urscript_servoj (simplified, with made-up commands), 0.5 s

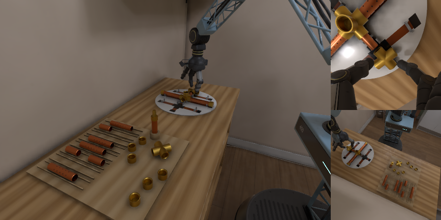R joints 20 35 -21 98 15 49 11, 627 -400 58, 2 -2 -100, 53 -85 3, 54, tips 0 -40 176, 30 124 157, 0 37 178, -30 124 157. Torso joints 327. Base. Camera 498 631 437, 25 -85 -47, -96 -29 1
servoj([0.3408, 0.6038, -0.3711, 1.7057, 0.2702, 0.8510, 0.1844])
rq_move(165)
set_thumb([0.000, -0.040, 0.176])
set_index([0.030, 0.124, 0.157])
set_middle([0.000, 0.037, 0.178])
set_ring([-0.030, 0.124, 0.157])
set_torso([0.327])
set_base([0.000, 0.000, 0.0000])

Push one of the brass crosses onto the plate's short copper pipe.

servoj([0.4686, 0.5932, -0.2450, 1.6829, 0.1937, 0.8577, -0.3652])
rq_move(190)
set_thumb([0.000, -0.032, 0.176])
set_index([0.030, 0.126, 0.157])
set_middle([0.000, 0.028, 0.178])
set_ring([-0.030, 0.125, 0.158])
set_base([0.000, 0.000, -0.0004])
